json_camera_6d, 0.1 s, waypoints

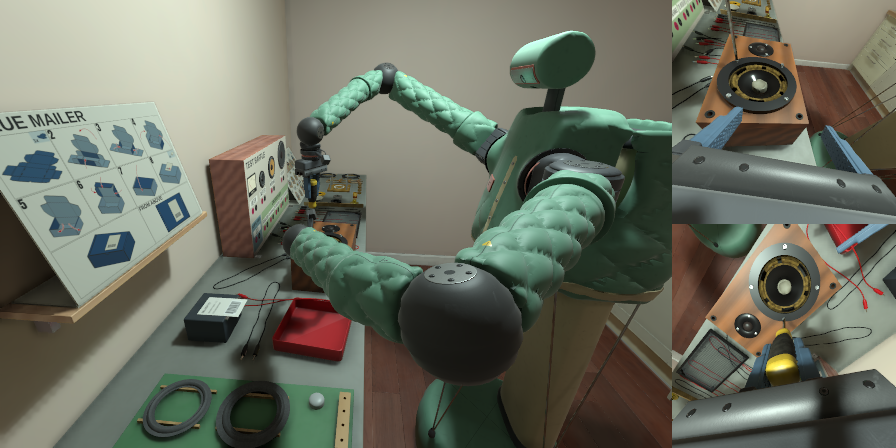R -84 -107 1103, -1 91 41, -64 31 -70, 29. L -27 80 972, 29 17 94, 94 15 -32, 110. Base. Camera 1443, 1 -92 -40
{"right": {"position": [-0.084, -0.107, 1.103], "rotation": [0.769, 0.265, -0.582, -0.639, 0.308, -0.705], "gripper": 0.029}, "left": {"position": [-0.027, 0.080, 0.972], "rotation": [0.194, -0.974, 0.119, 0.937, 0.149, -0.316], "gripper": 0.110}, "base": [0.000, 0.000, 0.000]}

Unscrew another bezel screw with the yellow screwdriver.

{"right": {"position": [-0.083, -0.104, 1.105], "rotation": [0.980, -0.065, 0.188, 0.198, 0.398, -0.896], "gripper": 0.019}, "left": {"position": [-0.026, 0.080, 0.972], "rotation": [0.195, -0.974, 0.119, 0.937, 0.149, -0.316], "gripper": 0.110}, "base": [0.000, 0.000, 0.000]}
